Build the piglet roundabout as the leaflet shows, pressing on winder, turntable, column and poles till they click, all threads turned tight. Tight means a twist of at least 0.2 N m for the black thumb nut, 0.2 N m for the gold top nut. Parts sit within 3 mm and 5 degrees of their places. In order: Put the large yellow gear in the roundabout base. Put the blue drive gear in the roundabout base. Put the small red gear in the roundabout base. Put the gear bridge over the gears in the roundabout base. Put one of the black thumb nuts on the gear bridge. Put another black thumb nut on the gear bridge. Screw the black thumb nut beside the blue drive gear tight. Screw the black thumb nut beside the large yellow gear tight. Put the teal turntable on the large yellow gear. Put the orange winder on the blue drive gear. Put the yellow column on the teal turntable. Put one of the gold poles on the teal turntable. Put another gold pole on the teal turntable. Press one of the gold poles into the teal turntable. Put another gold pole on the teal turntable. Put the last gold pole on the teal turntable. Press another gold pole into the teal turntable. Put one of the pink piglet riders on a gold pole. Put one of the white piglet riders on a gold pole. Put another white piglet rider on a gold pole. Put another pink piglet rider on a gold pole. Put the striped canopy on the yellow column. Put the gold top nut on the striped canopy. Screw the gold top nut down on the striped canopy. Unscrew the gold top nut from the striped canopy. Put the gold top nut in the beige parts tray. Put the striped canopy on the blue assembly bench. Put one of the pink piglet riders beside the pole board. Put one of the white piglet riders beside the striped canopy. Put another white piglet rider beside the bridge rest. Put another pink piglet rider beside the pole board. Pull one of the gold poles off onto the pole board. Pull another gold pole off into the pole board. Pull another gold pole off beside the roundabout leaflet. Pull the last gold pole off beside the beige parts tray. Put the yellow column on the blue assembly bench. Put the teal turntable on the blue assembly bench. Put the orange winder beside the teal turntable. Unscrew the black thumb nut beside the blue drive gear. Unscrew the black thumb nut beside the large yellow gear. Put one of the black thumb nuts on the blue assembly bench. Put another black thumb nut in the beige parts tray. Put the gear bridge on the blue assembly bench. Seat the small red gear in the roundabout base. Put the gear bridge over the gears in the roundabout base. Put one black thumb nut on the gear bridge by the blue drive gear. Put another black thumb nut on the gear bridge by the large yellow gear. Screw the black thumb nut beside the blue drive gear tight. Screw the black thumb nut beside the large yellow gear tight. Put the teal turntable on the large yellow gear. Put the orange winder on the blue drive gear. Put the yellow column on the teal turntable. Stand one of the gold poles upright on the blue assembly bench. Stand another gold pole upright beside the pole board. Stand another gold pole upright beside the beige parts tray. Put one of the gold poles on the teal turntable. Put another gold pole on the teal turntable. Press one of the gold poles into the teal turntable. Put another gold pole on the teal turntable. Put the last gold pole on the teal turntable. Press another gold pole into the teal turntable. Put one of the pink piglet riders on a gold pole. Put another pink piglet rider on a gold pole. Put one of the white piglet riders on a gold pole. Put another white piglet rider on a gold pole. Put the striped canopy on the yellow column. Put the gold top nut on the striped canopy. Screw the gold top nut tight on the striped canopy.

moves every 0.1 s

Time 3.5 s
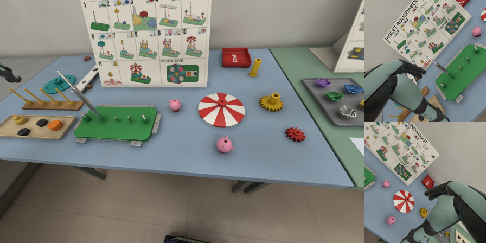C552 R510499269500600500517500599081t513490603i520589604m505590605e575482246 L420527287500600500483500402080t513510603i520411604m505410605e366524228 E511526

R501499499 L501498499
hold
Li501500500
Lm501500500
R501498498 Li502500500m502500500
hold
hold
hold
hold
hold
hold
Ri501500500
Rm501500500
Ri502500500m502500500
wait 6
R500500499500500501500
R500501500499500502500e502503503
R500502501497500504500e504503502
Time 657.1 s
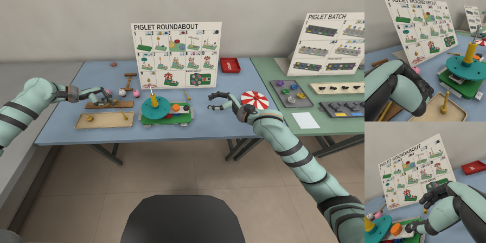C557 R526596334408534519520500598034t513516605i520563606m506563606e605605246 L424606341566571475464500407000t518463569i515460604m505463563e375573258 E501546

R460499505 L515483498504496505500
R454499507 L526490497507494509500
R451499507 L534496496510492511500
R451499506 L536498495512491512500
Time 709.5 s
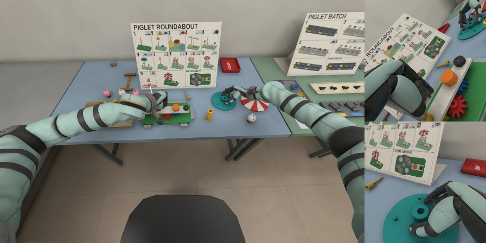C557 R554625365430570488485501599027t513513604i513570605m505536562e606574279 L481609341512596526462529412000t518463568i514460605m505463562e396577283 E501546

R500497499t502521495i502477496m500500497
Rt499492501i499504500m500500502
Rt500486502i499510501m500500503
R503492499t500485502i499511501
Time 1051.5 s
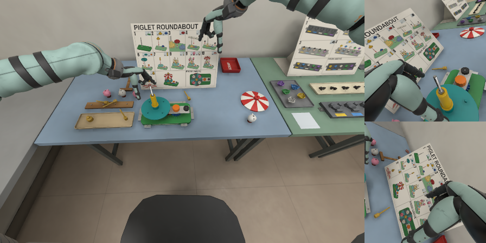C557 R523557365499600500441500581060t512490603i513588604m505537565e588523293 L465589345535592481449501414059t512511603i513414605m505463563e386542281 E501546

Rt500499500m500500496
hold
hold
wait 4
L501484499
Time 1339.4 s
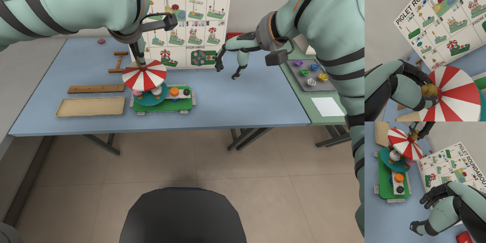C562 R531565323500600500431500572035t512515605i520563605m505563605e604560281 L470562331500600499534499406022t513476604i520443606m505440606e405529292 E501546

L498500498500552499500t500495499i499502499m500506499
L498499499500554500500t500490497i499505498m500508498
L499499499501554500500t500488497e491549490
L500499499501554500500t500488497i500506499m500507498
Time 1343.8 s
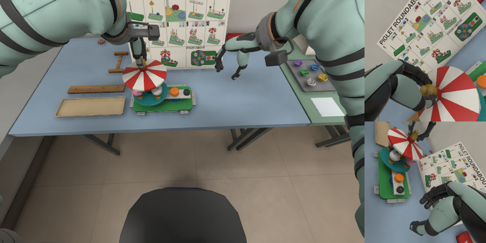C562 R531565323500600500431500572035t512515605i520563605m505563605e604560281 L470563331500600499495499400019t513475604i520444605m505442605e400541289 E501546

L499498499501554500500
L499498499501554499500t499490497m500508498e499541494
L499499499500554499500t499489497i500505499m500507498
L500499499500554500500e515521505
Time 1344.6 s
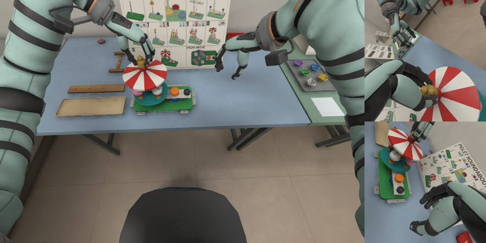C562 R531565323500600500431500572035t512515605i520563605m505563605e604560281 L470563331500600499401500513019t514476604i520445605m505444605e407558292 E501546

L502498499501531500500
L502498499501511501500
Lt497487496i499503499m501505498
hold
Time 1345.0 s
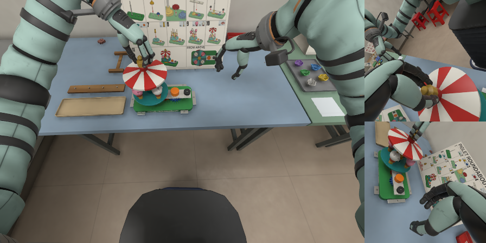C562 R531565323500600500431500572035t512515605i520563605m505563605e604560281 L470562331500600500408500540019t514477605i520446605m505445605e411555294 E501546

Lt497490497i500502499m500503498
L502498499500497500500t499497499i500501500m499501500
L502498499500491501500t500501500i500499500m499500500
L502499499500473501500t500501500m500499500e491512494
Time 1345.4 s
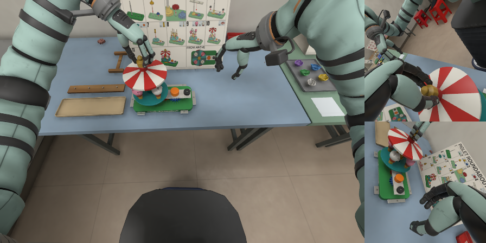C562 R531565323500600500431500572035t512515605i520563605m505563605e604560281 L470562331500600500406500534021t514479605i520445605m505444605e410555294 E501546

L501499499500456501500t500501500i500498500m500498500
L500499498500449500500t501501500i500497500m500497500e479512486
L500498498500447500500t501502500i500496500m500496500
L500498498501447500500e483496490
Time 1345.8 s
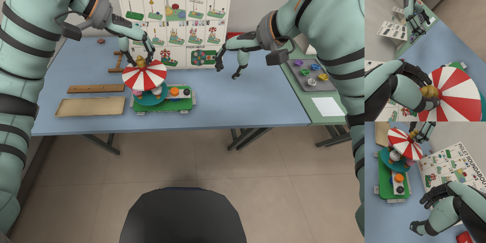C562 R531564323500600500431500572035t512515605i520563605m505563605e604560281 L470562331499600499408499462026t514481605i520442605m505441605e401559288 E501546

L500498499501448500500t499502500
L500498499500447499500i500498500e494477500
L500498499500447499500t499500500
L501498499500447500500
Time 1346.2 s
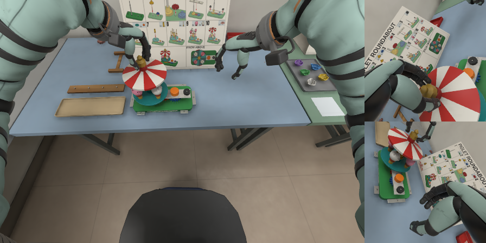C562 R531565323500600500431500572035t512515605i520563605m505563605e604560281 L470563331500600499464499407030t513483605i520440605m505440605e397549287 E501546

L501498499500447500500i500499501
L501498499501447500500
L500497499501451500500e530453510
L499496499501470500500
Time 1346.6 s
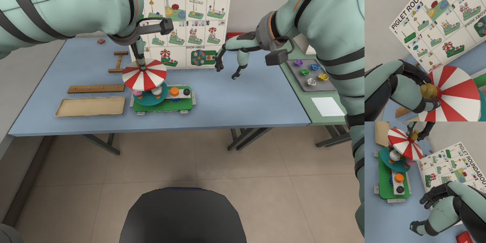C562 R531565323500600500431500572035t512515605i520563605m505563605e604560281 L470563331500600500540500409031t513482605i520439606m505440605e407527292 E501546

L500497499500489500500
hold
hold
Lt499496500i500504500m501502501
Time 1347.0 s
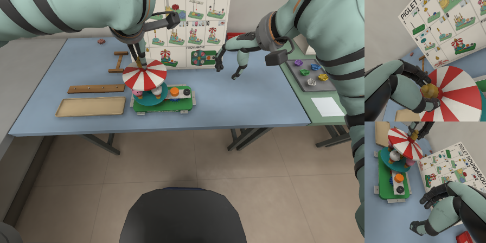C562 R531565323500600500431500572035t512515605i520563605m505563605e604560281 L470562331500600500549500413031t513482605i520439606m505440605e409524292 E501546

L499499498t499494500i500506500m501504501
Li500507500m500505500
L500498499501504500500t500498499i500502499m500502499
L500499499500520500500t501494498i499504498m500503498
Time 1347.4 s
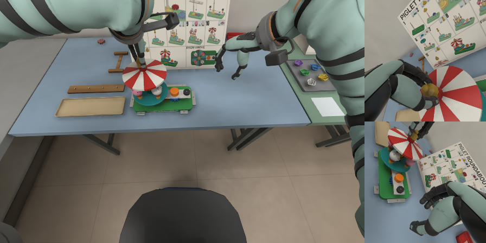C562 R531565323500600500431500572035t512515605i520563605m505563605e604560281 L470563331500600500547500412023t512478605i520443606m505443606e408525292 E501546

L500499498499537500500t501489497i499505498m500505498
L499499498500545499500t501487496i499507498m500506498e477554492
L499499498501547499500t501488497
L500499499500546500500
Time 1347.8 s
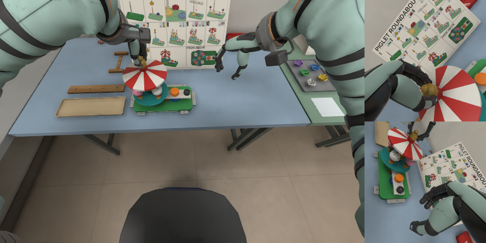C562 R531565323500600500431500572035t512515605i520563605m505563605e604560281 L470563331500600500485500401020t513476604i520443605m505443605e399544288 E501546

L500499499500546500500i499508498e495539493
L500499499500547500500
L500499499500547500500t500489497e507527500
L501499498500547500500
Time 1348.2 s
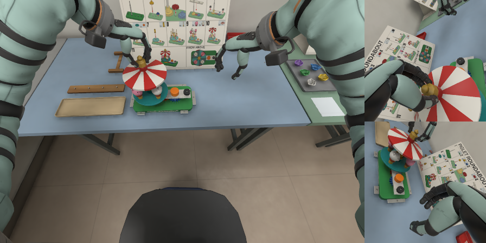C562 R531565323500600500431500572035t512515605i520563605m505563605e604560281 L469563331500600499425499434020t513476604i520444605m505444605e398558286 E501546

L501499498500547500500
L501499499500546500500e520504512
L501498499501546500500
L501498498501547500500
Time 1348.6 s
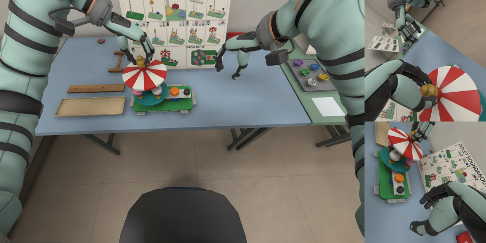C562 R531564323500600500431500572035t512515605i520563605m505563605e604560281 L469562331500600499400500500020t512477604i520444605m505444605e405559290 E501546

L501498498500544500500t501487497i499506499
L501498498500527501500
hold
hold
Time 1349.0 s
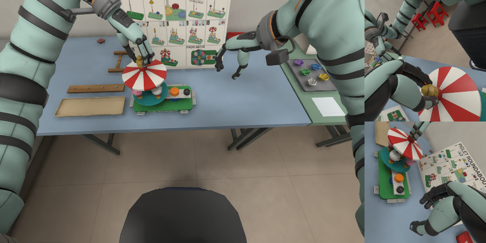C562 R531564323500600500431500572035t512515605i520563605m505563605e604559280 L469562331500600499409501541020t512478604i520445605m505445605e410554294 E501546

hold
L501499498501497500500t501490497i500504499m500503499
L501499498501491500500t500497500i500501500m500501500e500508498
L500499498500473501500t500501500i500499500m500499500
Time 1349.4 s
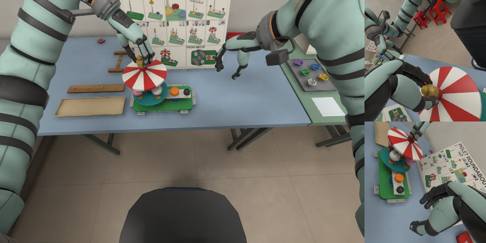C562 R531564323500600500431500572035t512515605i520563605m505563605e604560281 L470562331501600500406501535021t512478604i520445605m505445605e410556293 E501546

L500499498500455502500t500501500i500498500m500498500e483516488
L500499499500448501500t501501500i500497500m500498500
L500498499500447499500t501502500i500497500m500498500
L500498499501447499500t501503500i500497500m500497500e482496489
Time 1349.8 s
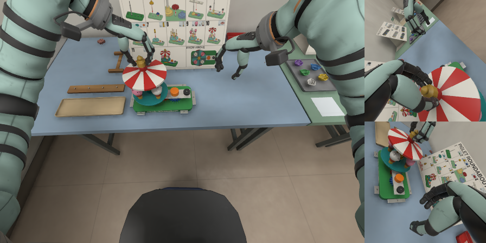C562 R531565323500600500431500572035t512515605i520563605m505563605e604560281 L470563331500600499407499463026t512480605i520442605m505442605e400559288 E501546

L500498499501447500500i500497500m500498500
L500498499500448500500m500498500e493477500
L500498499500448500500
L501498499501447500500
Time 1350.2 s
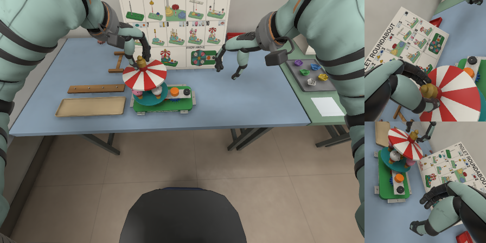C562 R531565323500600500431500572035t512515605i520563605m505563605e604560281 L470563331500600499463499407030t513483605i520439605m505439605e397549287 E501546

L501498499501447499500
L501498498500447499500
L500497498500451500500e531453511
L500496499501469500500
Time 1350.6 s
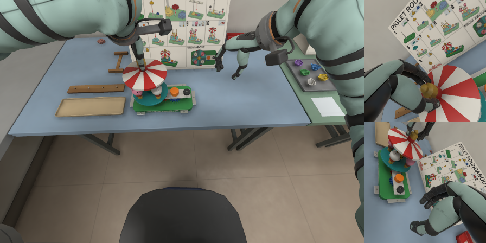C562 R531565323500600500431500572035t512515605i520563605m505563605e604560281 L469563331500600500539500408031t513483605i520439605m505439605e406527291 E501546

hold
hold
hold
hold
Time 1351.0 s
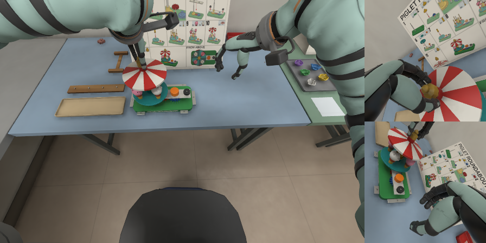C562 R531565323500600500431500572035t512515605i520563605m505563605e604560281 L470562331500600500548500412031t513483605i520439605m505439605e408524292 E501546

hold
Lt500494500i500505500m500505500
L500499499499500501500
Lt500494500i500505500
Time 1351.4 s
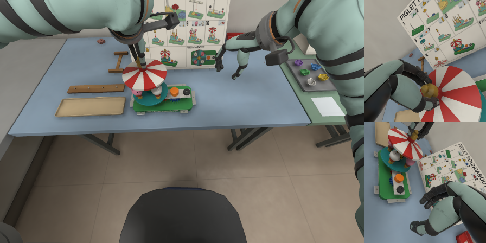C562 R531565323500600500431500572035t512515605i520563605m505563605e604560281 L470563331500600500548500412024t513479605i520442605m505442605e408524292 E501546

L500498499500503500500t500495500i500500499m500499500
L500499498500518500500t500496499i500503499m500502499
L500499498500535500500t501487496i499507498m500507498
L499499499500543499500t502479492i498512497m499513495e478552493
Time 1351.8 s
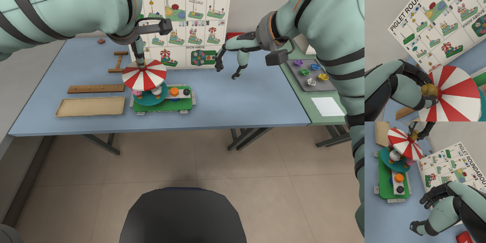C562 R531565323500600500431500572035t512515605i520563605m505563605e604560281 L470563331499600499522499402020t513476604i520443605m505442605e403533291 E501546

L499499499500544499500t502477491i498512497m499514495
L500499499501544500500i498512497
L500499499501544500500e493539492
L500499499500544500500
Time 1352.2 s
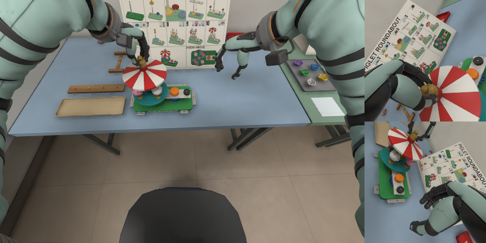C562 R531565323500600500431500572035t512515605i520563605m505563605e604560281 L470563331499600500456500410018t514475604i520445605m504444605e397551287 E501546

L500499499500544500500e506527499
L500499499500544500500
L501499499500544500500
L501499499500540500500e517507509
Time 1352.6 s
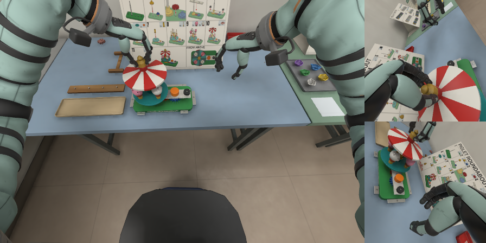C562 R531565323500600500431500572035t512515605i520563605m505563605e604560281 L470563331500600500410500457018t514475604i520445605m504445605e400560287 E501546

L501498499500536500500
L501499498500535500500t499477491
L501499498500535501500
L501498498501534501500
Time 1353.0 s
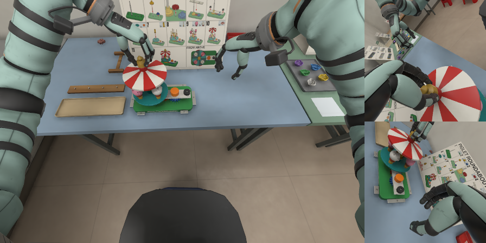C562 R531565323500600500431500572035t512515605i520563605m505563605e604560281 L469563331500600500401500510017t516475604i519445605m504445605e406558291 E501546

L501498499501532500500t496477491m501510496e520490512
L501498499500520501500
L501498499500507501500t493477491
L501498499
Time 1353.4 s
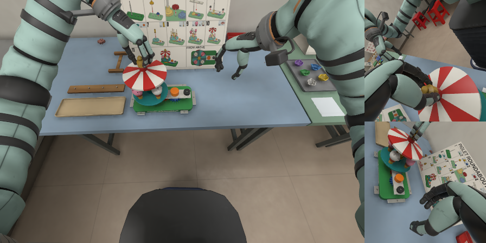C562 R531565323500600500431500572035t512515605i520563605m505563605e604560281 L470563331501600500408501540017t518475604i519446605m504446605e411555294 E501546

Lt491477490
Lt495483494i499508497m500507497
L501499499500497501500t497494498i500502499m500502499
L501499499500491501500t500501500i500499500m500499500
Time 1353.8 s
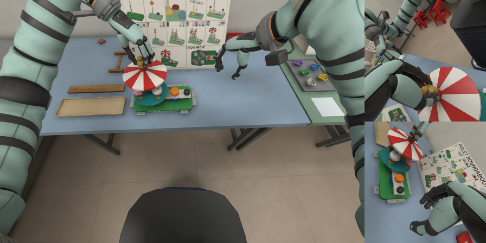C562 R531565323500600500431500572035t512515605i520563605m505563605e604560281 L470563331501600500407501536018t518476604i520446605m504445605e411556294 E501546

L501498499500475501500t500501500i500498500
L501499499500458501500t500501500i500498500m500498500
L500499499501450501500t500501500i500497500m500497500e480512486
L500498498501449500500t499504500i500496500m500495500
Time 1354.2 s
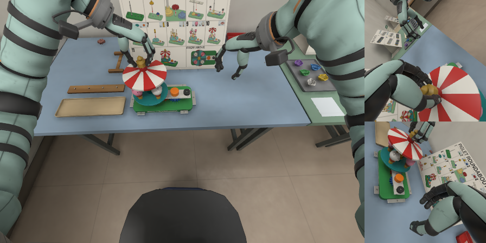C562 R531565323500600500431500572035t512515605i520563605m505563605e604560281 L470563331499600500404499473024t518479605i520443605m504443605e403560289 E501546

L500497498501450499500t497504500i500496500e484497490
L500498499500450499500t496503500m501498500
L500499499500449500500t496501500m501499500e493480500
L500498499500453500500
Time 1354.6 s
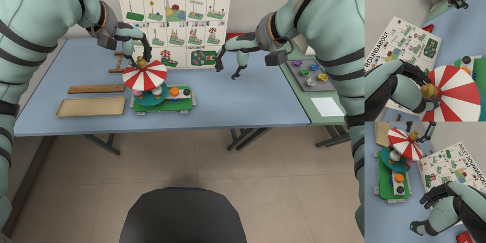C562 R531565323500600500431500572035t512515605i520563605m505563605e604560281 L470563331499600500449499414030t514482605i520439605m505439605e397554286 E501546

L501498499501471499500
L500497499t499500500
hold
L499498499500500500500
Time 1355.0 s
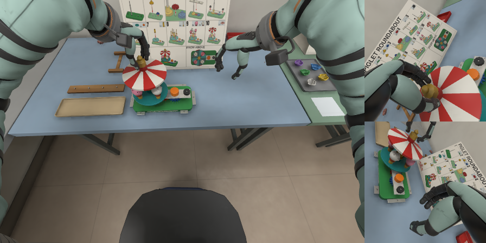C562 R531565323500600500431500572035t512515605i520563605m505563605e604560281 L470562331500600500464500407030t513482605i520439605m505439605e397549287 E501546

L500499499
hold
Lt500497500i500502500m500502500
Lt500495500i500504500m500504500
L501498499500500499500t500495500
Lt500495500i500504500m500504500
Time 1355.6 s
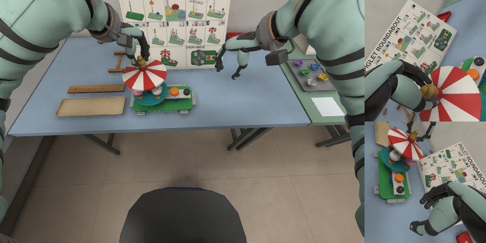C562 R531565323500600500431500572035t512515605i520563605m505563605e604560281 L470562331500600500464500407024t513479605i520443605m505442605e397549287 E501546

L500499499500502500500t500495500i500504500m500504500
L500499499500513500500t500500499i500504500m500499500
L500499499499524500500t500498499i500499500m501500500
L500499499500529500500t500489497i500503499m500504498e503521499
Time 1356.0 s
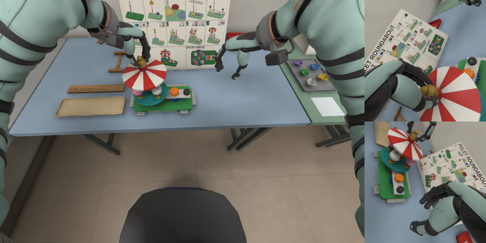C562 R531565323500600500431500572035t512515605i520563605m505563605e604560281 L470563331500600499447500415022t514479604i520445605m505443605e396552286 E501546

L500499499500530500500t501479494i499508498m500509497
L499499500500531500500t501474491i499511497m499512496
L500499500500533500500t499476491
L500499500500534500500t496477491m500512496e514510507
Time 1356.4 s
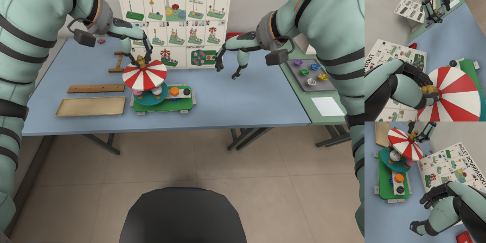C562 R531564323500600500431500572035t512515605i520563605m505563605e604560281 L470563331500600500414500449016t519474604i520447605m505445605e399558287 E501546

L500499501500534500500t494478491
L500499501500534500500m500512495
L500498501500532500500t495480492m500510496
L499498501500520500500t496481493i499507498m499512496
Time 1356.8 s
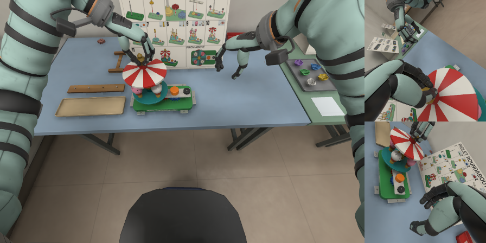C562 R531564323500600500431500572035t512515605i520563605m505563605e604560281 L470562331501600500400501498002t520464601i519453603m505446604e404559291 E501546

L499499500500507501500
L499499500i499505498m500512495
Lt495488494i499506498
Lt496490496i499505498m500510496
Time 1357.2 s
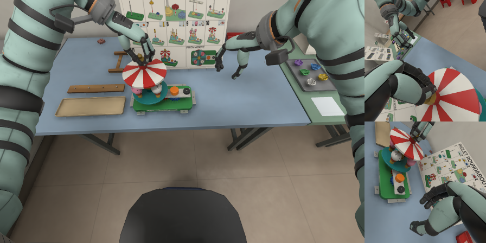C562 R531564323500600500431500572035t512515605i520563605m505563605e604560281 L470562331500600500400500504000t522462601i519453603m505447605e405558291 E501546

L499499501500497500500t498497499i500502500m499503499
L499499501500491500500t499501500i500499500m499499500
L498499501500478501500t499501500i500498500m499498500e494506495
L498499500500465501500t498502500i500498500m500498500
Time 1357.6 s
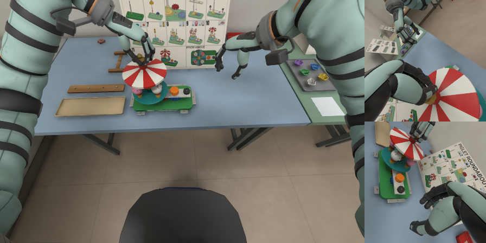C562 R531564323500600500431500572035t512515605i520563605m505563605e604560281 L470562331500600500401500488002t523463601i520452604m504445605e404559290 E501546

L499499500500459500500t498502500i500498500m500498500
L499499501500458500500t496509501i500494500m500496499e487494493
L499499501500459500500t491515502i500489500m500493499
L498498501501461500500t489518503i500488501m501494500
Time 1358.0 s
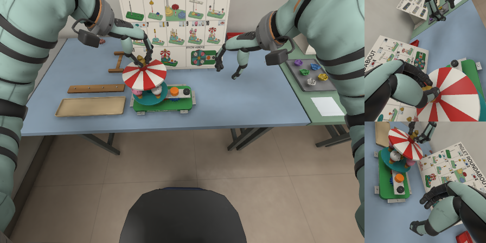C562 R531564323500600500431500572035t512515605i520563605m505563605e604560281 L470563332500600499426499433016t523471602i520445604m504440605e397556287 E501546

L498498500501475500500t487518502i500493501m501498500
Lt489512501i500498501m501501501
Lt497501500m500502500
Lt501496500i500501500
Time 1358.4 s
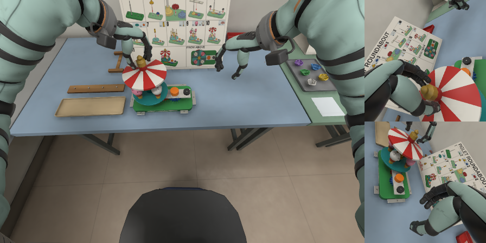C562 R531564323500600500431500572035t512515605i520563605m505563605e604560281 L470563332500600500442500419037t510488604i520438605m505438605e396553286 E501546

Lt503494500i500502500m500503500
L500498499t502494500i500505500m500505500
L500497500t501495500
Lt500496500i500505500m500505500
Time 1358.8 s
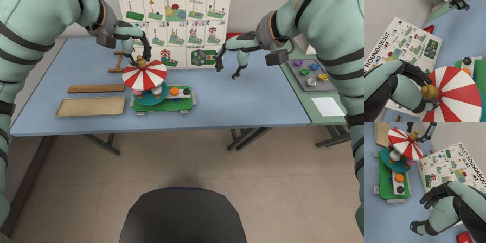C562 R531564323500600500431500572035t512515605i520563605m505563605e604560281 L470562332500600500442500419025t513481604i520442605m505443605e396552286 E501546

L500499499500502500500t500496500i500505500m500505500
L500499498500512500500t500501500i500505500m500505500e504512501
L500499499500523500500t500499500i500501500m500501500
L499499499500527500500t501490498i499504499m500505498
